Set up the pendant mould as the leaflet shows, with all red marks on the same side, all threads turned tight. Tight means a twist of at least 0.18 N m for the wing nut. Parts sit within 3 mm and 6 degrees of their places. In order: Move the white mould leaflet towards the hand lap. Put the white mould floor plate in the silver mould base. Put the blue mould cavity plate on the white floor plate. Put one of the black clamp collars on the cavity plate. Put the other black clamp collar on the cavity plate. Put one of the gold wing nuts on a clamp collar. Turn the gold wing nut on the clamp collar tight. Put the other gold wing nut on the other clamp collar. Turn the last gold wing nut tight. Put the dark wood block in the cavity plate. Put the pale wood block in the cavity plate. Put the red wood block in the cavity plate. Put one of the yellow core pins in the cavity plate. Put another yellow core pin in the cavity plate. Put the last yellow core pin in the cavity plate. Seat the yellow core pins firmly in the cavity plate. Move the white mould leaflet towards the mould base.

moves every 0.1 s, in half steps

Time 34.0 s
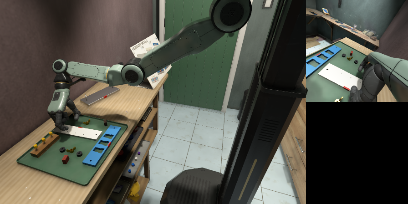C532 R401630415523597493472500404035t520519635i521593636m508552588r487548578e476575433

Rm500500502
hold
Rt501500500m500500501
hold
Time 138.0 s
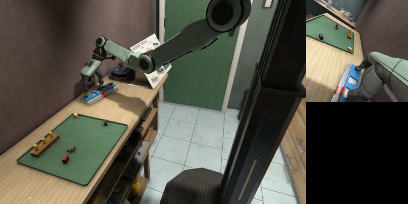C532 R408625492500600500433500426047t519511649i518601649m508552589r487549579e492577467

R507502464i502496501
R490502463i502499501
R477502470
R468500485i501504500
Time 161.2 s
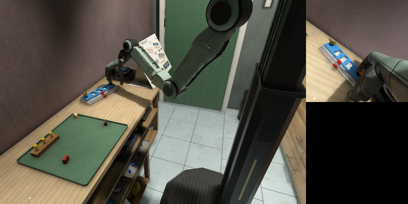C532 R434625513500600500408500539045t520511649i519596650m508552590r487548580e521605452

R474500523i501504500
R487500532i500506500
R503500535i499507500
R519500532i499506499
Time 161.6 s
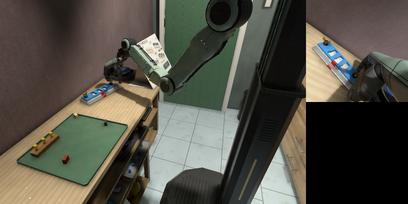C532 R432625519500600500408500538047t520511649i520602650m508552590r487548580e518602456

R529500524i499504499
R534500508
R535500493i499499500
R529500480i499497500
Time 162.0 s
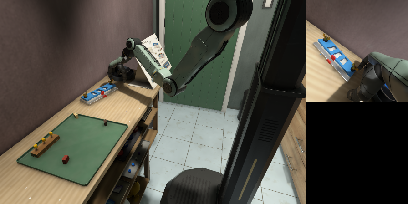C532 R439625520499600500408499539050t520511649i519607649m508552590r487548580e522604456

R517500469i499495501
R501500464i500494501
R486500465i501493501
R475500475i502494500
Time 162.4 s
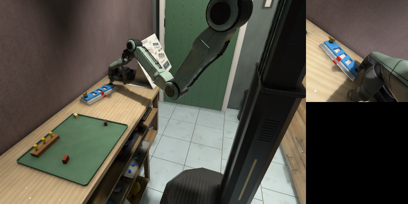C532 R439625514500600500408500539047t520511649i518600650m508552590r487548580e524607452

R467502488
R463502504
R468500517i501503501
R480500530i501505501
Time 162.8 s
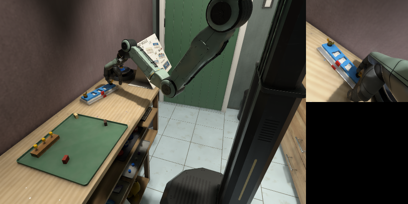C532 R432625515500600500408500539045t520511649i520597650m508552590r487548580e519604454

R495500535i500506500
R511500534i500506500
R524498528i499505499
R533498517
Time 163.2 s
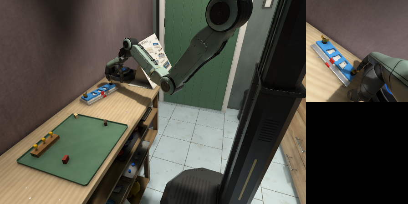C532 R435625521500600500408500538049t520511649i521605650m508552590r487548580e519602457

R536500501i498500500
R533500485i498497500
R522502472i499495500
R508502466i500493500
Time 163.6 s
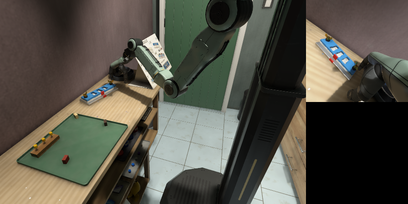C532 R441625518499600500408499539049t520511649i518606649m508552590r487548580e523605454

R494500464i501493500
R480500471
R468500481i502497501
R465500495
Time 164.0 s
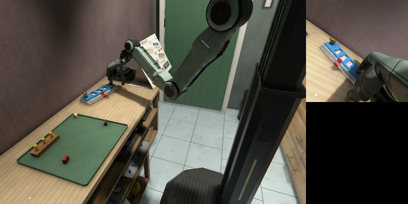C532 R436625513500600500408500539045t520511649i519597650m508552590r487548580e522606452

R466500511i502502501
R474502523i501504500
R485500532i500506500
R503498535i499506500
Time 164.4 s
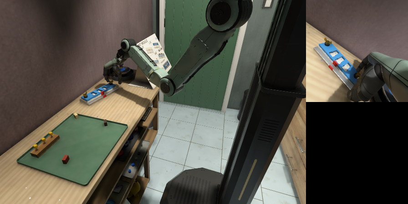C532 R432626518500600500408500538046t520511649i521599650m508552590r487548580e518603455

R517500532i499506500
R531500524i499504499
R537500509i499502499
R535500493i499499499
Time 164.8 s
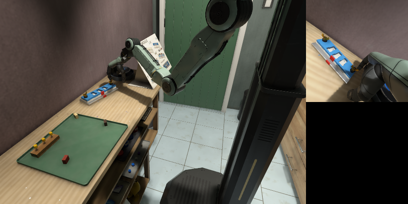C532 R438626521500600500408500539050t520511649i520607649m508552590r487548580e521603457

R529500478i499496500
R515500468i499494500
R501500464i500493501
R487502466i501493501
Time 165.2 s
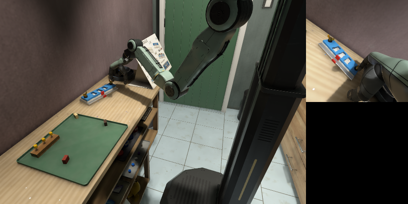C532 R440626515499600500408499539048t520511649i518602650m508552590r487548580e524606453

R475502475
R465500489
R463500504i502501500
R470500518
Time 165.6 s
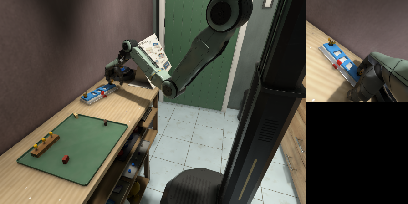C532 R434626514500600500408500539045t520511649i520596650m508552590r487548580e520605453

R480500530i501504500
R497500535i500506500
R511500532i499506500
R511498522i498506500
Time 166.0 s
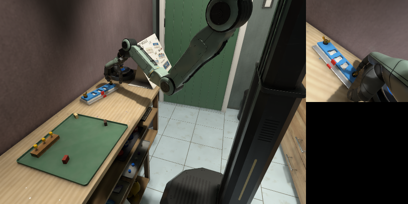C532 R433626520500600500408500538048t520511649i521603650m508552590r487548580e518602457

R505498509
R498498501
R492492496i498499500
R492476496i499498500
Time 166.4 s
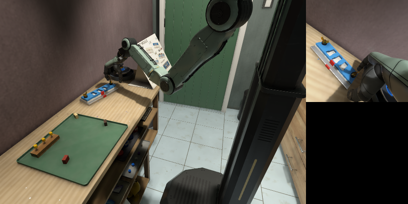C532 R432624520500600500408500539049t520511649i519604650m508552590r487548580e518602457

R497464497i500498500
R499474498i501498500
hold
hold
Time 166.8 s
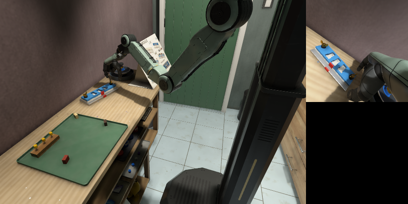C532 R432620520500600500408500539048t520511649i520602650m508552590r487548580e516601458

hold
R500492500t500502497i500497496
R498488501t500506490i500494490
R485504507500494500500t501510483i501492485
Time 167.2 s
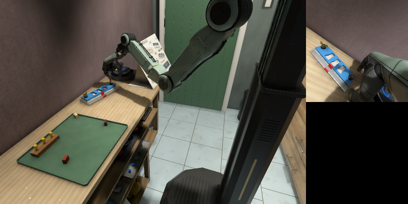C532 R431619520500600500408500538039t520516643i520596643m508552590r487548580e516600459

R475524513500486500500t502509483i502492484
R473530513500486500500t502508489i502492490
R478522511500490500500t501508496i502491496
R491512505t500510499i501490500
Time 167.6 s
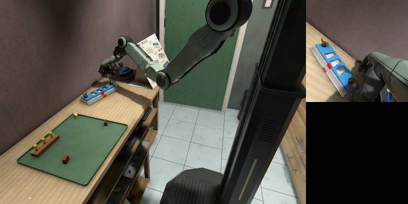C532 R426624522501600499405501530022t522527629i523584630m508552590r487548580e513597461

R498502501i501489500
Ri500495500
Rt501504500i501495500
Rt500499500i500499500
